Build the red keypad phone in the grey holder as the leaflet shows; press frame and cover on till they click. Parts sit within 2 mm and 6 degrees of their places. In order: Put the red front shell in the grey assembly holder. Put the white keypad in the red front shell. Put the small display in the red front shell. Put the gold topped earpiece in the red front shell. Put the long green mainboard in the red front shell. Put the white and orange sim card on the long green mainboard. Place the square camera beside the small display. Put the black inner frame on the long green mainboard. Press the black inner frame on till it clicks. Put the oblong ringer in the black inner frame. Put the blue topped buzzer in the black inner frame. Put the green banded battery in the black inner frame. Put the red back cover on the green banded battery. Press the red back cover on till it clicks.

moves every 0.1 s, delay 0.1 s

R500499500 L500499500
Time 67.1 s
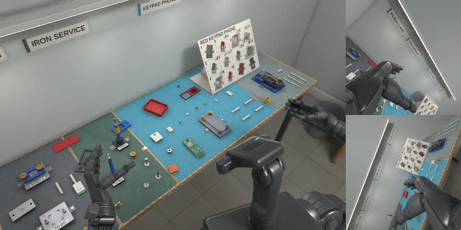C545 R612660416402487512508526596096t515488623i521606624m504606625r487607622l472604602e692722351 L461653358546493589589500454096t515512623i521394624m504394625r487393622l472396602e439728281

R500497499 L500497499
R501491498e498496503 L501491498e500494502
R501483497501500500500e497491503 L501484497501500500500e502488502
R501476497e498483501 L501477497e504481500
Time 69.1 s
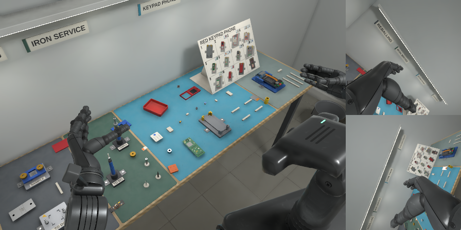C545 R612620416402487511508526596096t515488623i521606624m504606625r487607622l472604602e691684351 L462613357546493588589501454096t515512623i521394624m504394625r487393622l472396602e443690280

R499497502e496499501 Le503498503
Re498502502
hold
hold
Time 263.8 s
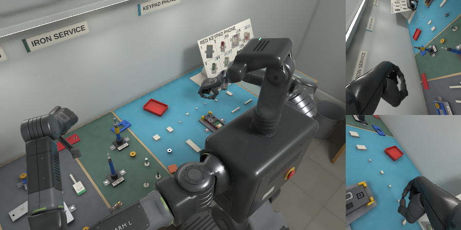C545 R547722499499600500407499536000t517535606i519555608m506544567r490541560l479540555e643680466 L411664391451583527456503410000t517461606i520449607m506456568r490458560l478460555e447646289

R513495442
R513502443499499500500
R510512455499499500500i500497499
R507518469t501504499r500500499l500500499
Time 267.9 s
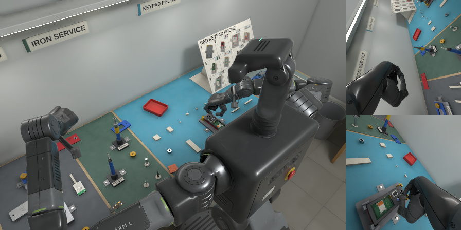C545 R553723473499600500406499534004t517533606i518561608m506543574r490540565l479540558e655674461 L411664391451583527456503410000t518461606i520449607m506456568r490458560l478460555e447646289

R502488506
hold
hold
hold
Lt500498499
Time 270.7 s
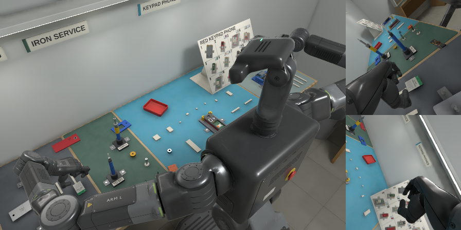C545 R585660502485587547409469527004t517533606i518561608m506543574r490540566l478539559e678630431 L409727382500600501421500438024t516480606i516426607m506456574r490460566l479461559e437660316

R455506534
R469510525
R483509515
R492505507501500500500
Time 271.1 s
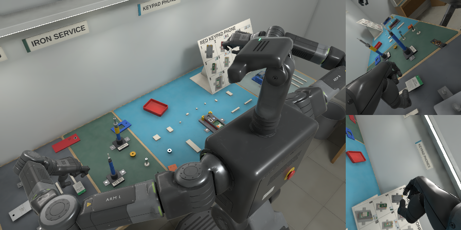C545 R568663516483583553409466524004t517533606i518561608m506543574r490540566l478539559e668642453 L409727382500600500421500438024t516480606i516426607m506456574r490460566l479461559e437660315

hold
hold
hold
hold
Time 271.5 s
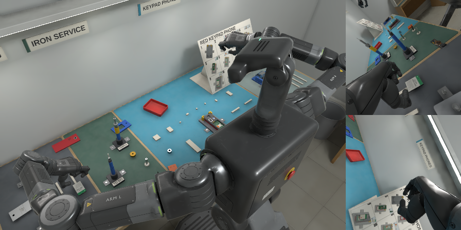C545 R566664518483583553409465524004t517533606i518561608m506543574r490540566l478539559e666644455 L409727382500600501421500438024t516480606i516426607m506456574r490460566l479461559e437660315

hold
L499500500
hold
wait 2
L503503496503500503500
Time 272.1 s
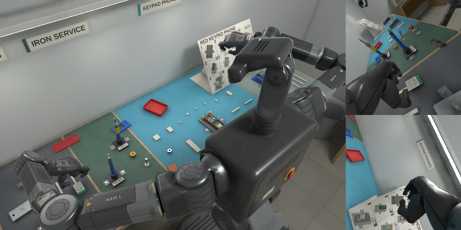C545 R566664518483583553409465524004t517533606i518561608m506543574r490540566l478539559e666644455 L409728382500600501421500438024t516480606i516426607m506456574r490460566l479461559e437660316

L505508492506499506500
L506514488509498508500
L506516488510498507500
L504515493507499505500
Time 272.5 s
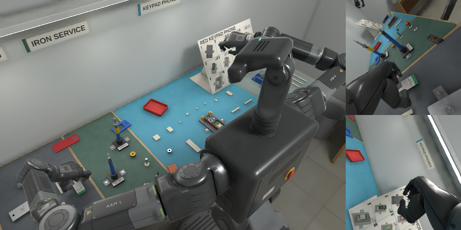C545 R566664518483583553409465524004t517533606i518561608m506543574r490540566l478539559e666644455 L410731379492599509422499437024t516480606i516426607m506456574r490460566l479461559e439660309

L501512497
L500506501
hold
L500500501
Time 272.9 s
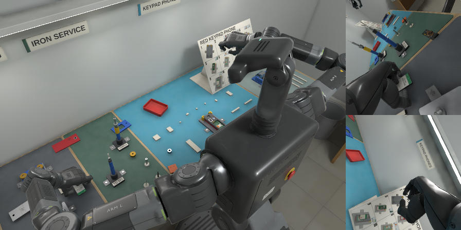C545 R566664518483583553409465524004t517533606i518561608m506543574r490540566l478539559e666644455 L411736378489599513423500437024t516480606i516426607m506456574r490460566l479461559e441661305

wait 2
Lt501496500i501505500
hold
Lt500495500i500505500
Lt500497500i500505500
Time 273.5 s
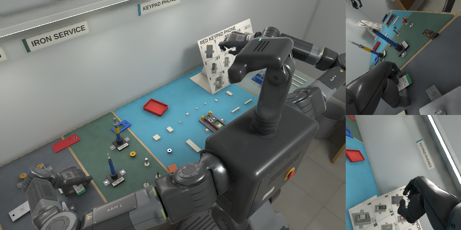C545 R566664518483583553409465524004t517533606i518561608m506543574r490540566l478539559e666644455 L411736378489599513423500437020t517477606i517429607m506456574r490460566l479461559e441661305

Lt500501500i500501500
Lt500499499i501503499m500500498r500500498l500500498
Lt500497498i501503498m500500497r500500497l501500497
Lt500495498i500505498m500500497r500500497
L500497500i500505499m500500497r500500497l501499497
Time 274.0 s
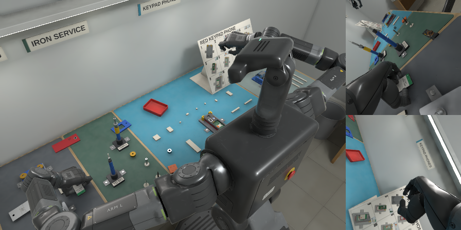C545 R566664518483583553409465524004t517533606i518561608m506543574r490540566l478539559e666644455 L411736378489599513423500437018t517476606i517431607m506456572r490460564l479461558e441661305

L500493500m500500497r500500497
L500487500t500496499m500500497r500500497l500500498
L501481500i501506498m500500497r500500497l500500498
L501478500
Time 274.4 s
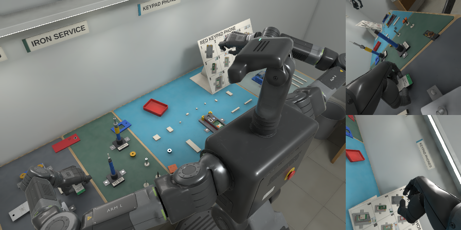C545 R566664518483583553409465524004t517533606i518561608m506543574r490540566l478539559e666644455 L410734378489599513423500437017t517476606i517431608m506456569r490460560l479460555e441660304

L500479500m500500497r500499498l500499498
L500485500
L500492500m500500497r499499498l500499498
hold
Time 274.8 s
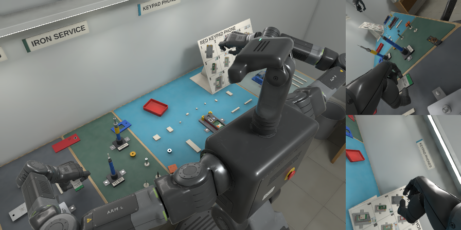C545 R566664518483583553409465524004t517533606i518561608m506543574r490540566l478539559e666644455 L411726378489599513423500437017t517476607i517431608m506456565r491459558l479459552e441658302

hold
Lm500499499r500498499l500499500
L500497500500499500500
L500486500501497501500
L501470500502494504500
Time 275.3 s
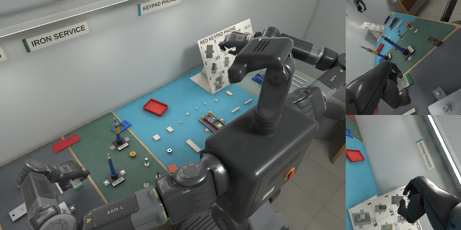C545 R566664518483583553409465524004t517533606i518561608m506543574r490540566l478539559e666644455 L411725378489599513423500436018t517476607i517431608m506455563r490458556l478458551e441658302

L502452499505487509500
L503439499509479514500
L504432499513473516500
L504432499516472517500
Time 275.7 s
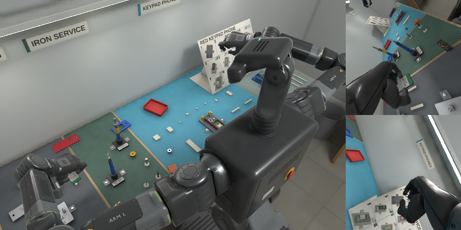C545 R566664518483583553409465524004t517533606i518561608m506543574r490540566l478539559e666644455 L410709378476596516434496425018t517476607i517431608m506455563r490457556l478458551e446651291

L504434499518474516500
L503437500517478514500e527490469
L502448501512485509500
L501462501507491505500
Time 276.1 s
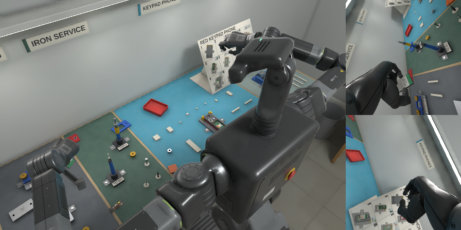C545 R566664518483583553409465524004t517533606i518561608m506543574r490540566l478539559e666644455 L411683377449583523465505407018t517476607i517431608m506455563r490457556l478458551e458644276

L500481501
hold
L499499501
hold
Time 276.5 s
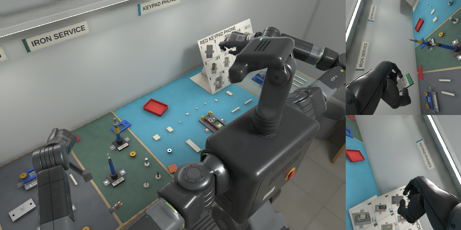C545 R566664518483583553409465524004t517533606i518561608m506543574r490540566l478539559e666644455 L411673378444579524472509404018t517476607i517431608m506455563r490457556l478458551e460644274

hold
L500500500501500500500
hold
L500500500500500500500 B499497500
B496491500
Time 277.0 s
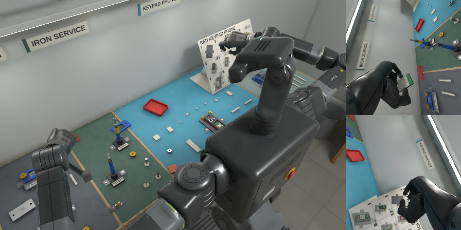C545 R566664518483583553409465524004t517533606i518561608m506543574r490540566l478539559e666644455 L411673377444579525472510405018t517476607i517431608m506455563r490457556l478458551e460644273

R501500501 B493483500
B491476500
B488469500
B486463501
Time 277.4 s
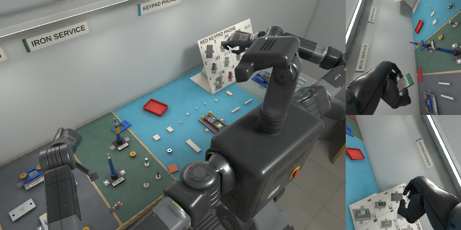C545 R571664519483583554409466524004t517533606i518561608m506543574r490540566l478539559e673644457 L417673379444579525472510405018t517476607i517431608m506455563r490457556l478458551e466644275

L500499501 B484456501
B482452501
B479446500
B477442501
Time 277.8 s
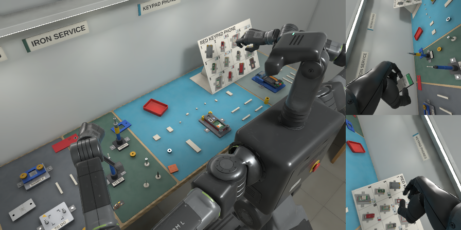C545 R589664526483583553409466524004t517533606i518561608m506543574r490540566l478539559e690644463 L434673385444579524472510404018t517476607i517431608m506455563r490457556l478458551e483644281

B477438501
B475435501
B474432500
B473431501
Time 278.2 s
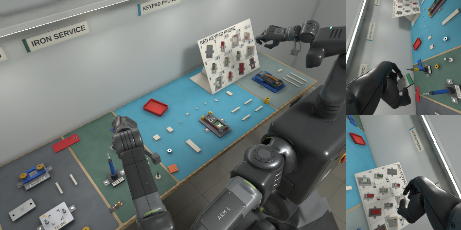C545 R615664534482583553409465524004t517533606i518561608m506543574r490540566l478539559e715644472 L460673393444579524472510404018t517476607i517431608m506455563r490457556l478458551e510644289

B473429501
B473429501
B474431500
B473430501
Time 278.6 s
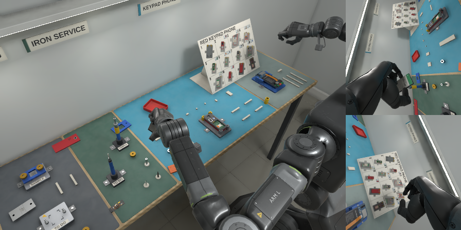C545 R644664544482583553409465523004t517533606i518561608m506543574r490540566l478539559e745644482 L490673403444579524472510404018t517476607i517431608m506455563r490457556l478458551e539644299

B474432501
B476436501
B477439501
B478443501
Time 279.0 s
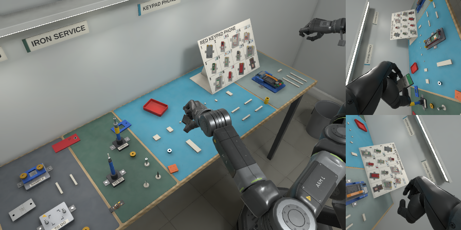C545 R673664554482583553409465523004t517533606i518561608m506543574r490540566l478539559e773644492 L519673412443579524473510404018t517476607i517431608m506455563r490457556l478458551e568644308

B480448500
B482453500
B484458501
B486464501
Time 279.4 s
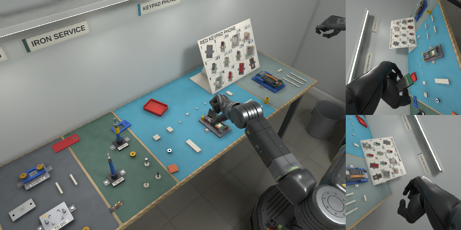C545 R695664561482583553409465523004t517533606i518561608m506543574r490540566l478539559e796644500 L542673420443579524473510404018t517476607i517431608m506455563r490457556l478458551e591644316

B488471500
B491476500
B494484500
B497491500
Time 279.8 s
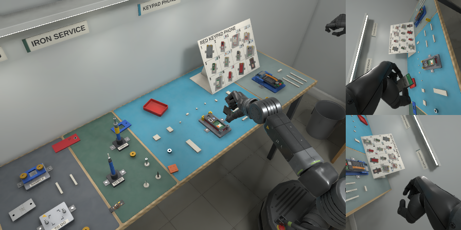C545 R709664566482583553409465523004t517533606i518561608m506543574r490540566l478539559e809644504 L555673424443579524473509404018t517476607i517431608m506455563r490457556l478458551e605644320

hold
hold
hold
hold
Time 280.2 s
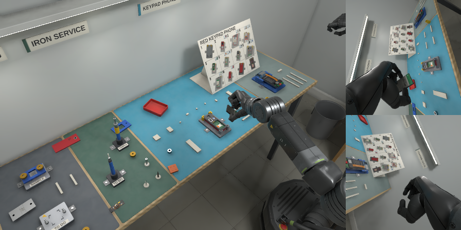C545 R710664566482583553409465523004t517533606i518561608m506543574r490540566l478539559e811644505 L557673425444579524473510404018t517476607i517431608m506455563r490457556l478458551e607644321

hold
hold
hold
hold
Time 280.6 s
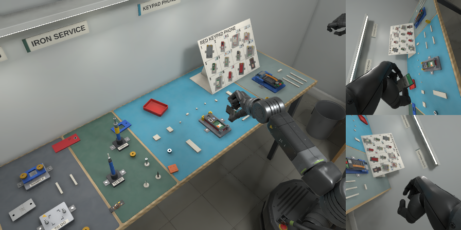C545 R710664566482583553409465523004t517533606i518561608m506543574r490540566l478539559e811644505 L557673425444579524473510404018t517476607i517431608m506455563r490457556l478458551e607644321

L500511508503496497500
L500521515506490494500
L500527518509483491500
L499525517511478488500
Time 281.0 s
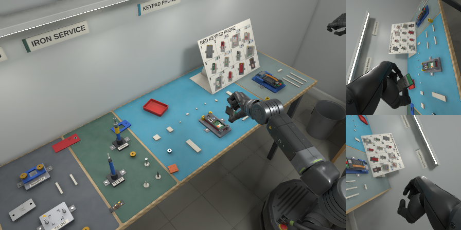C545 R710664566482583553409465523004t517533606i518561608m506543574r490540566l478539559e811644505 L557677427445580524479514403018t517476607i517431608m506455563r490457556l478458551e606644322

L500523516513476487500
L500521515513474486500
L501519514512474486500
L499519515512470486500
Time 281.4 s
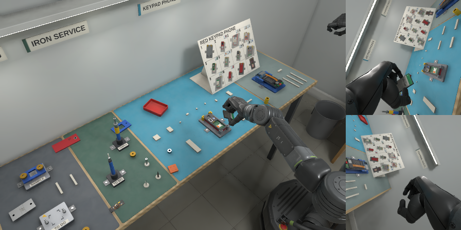C545 R710664566482583553409465523004t517533606i518561608m506543574r490540566l478539559e811644505 L557686433452586520512529405018t517476607i517431608m506455563r490457556l478458551e602645325

L499520516513466485500
L499521517513463484500
L499522516513461484500
L499522516511461484500
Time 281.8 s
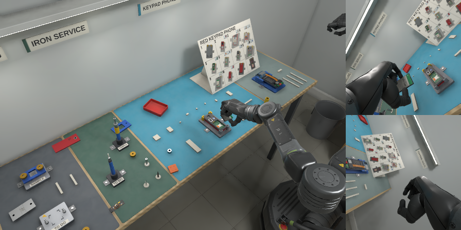C545 R710664566482583553409465523004t517533606i518561608m506543574r490540566l478539559e811644505 L558695439463591516556536426018t517476607i517431608m506455563r490457556l478458551e595649334

L498522516510460485500e476516549
L499523516508460485500
L499523517506459485500
L499524517505459485500
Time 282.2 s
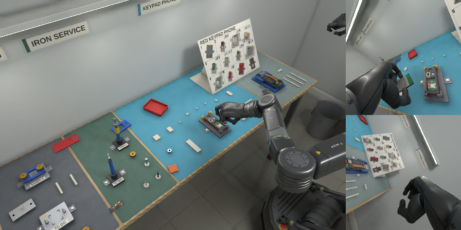C545 R710664567482583553409465523004t517533606i518561608m506543574r490540566l478539559e811644505 L558704445475596513591528471018t517476607i517431608m506455563r490457556l478458551e587656352

L499524517504459486500
L499526517502459487500
L500528519501459487500e500517562
L501529520500463489500e505517558
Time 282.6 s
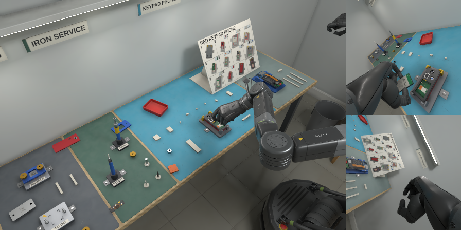C545 R710664567482583553409465523004t517533606i518561608m506543574r490540566l478539559e811644505 L558714451488599508596510525018t517476607i517431608m506455563r490457556l478458551e583664375

L500529521499471492500e508517551
L501527516499482495500e509516536
L500520509499492498500
L499510502
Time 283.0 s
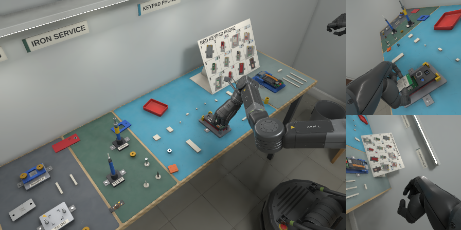C545 R710664567482583553409466523004t517533606i518561608m506543574r490540566l478539559e811644505 L559726459498600504579499562018t517476607i517431608m506455563r490457556l478458551e586670395

L499504499500500500500
L500500499501500500500
hold
hold
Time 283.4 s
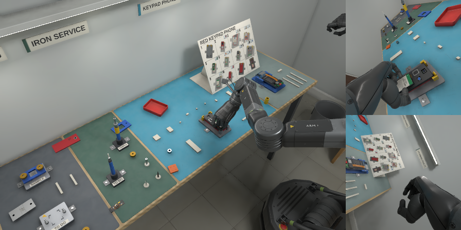C545 R710664567482583553409465523004t517533606i518561608m506543574r490540566l478539559e811644505 L559728460498600504577499563018t517476607i517431608m506455563r490457556l478458551e587672396

hold
hold
hold
L500499498
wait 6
L499500499
hold
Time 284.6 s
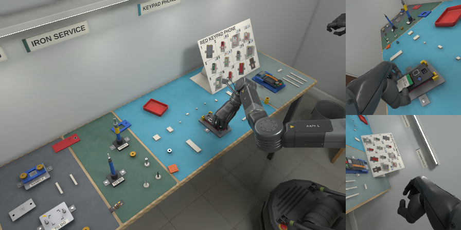C545 R710664567482583553409465523004t517533606i518561608m506543574r490540566l478539559e811644505 L559728460498600504577499563018t517476607i517431608m506455563r490457556l478458551e587672396

L499502499
L500502499
L500502499
L500501499
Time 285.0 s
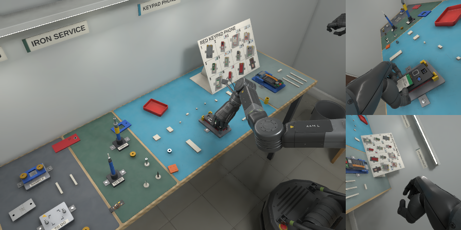C545 R710664567482583553409465523004t517533606i518561608m506543574r490540566l478539559e811644505 L558729460498600504577499563018t517476607i517431608m506455563r490457556l478458551e587672396

hold
hold
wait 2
L501500500
hold
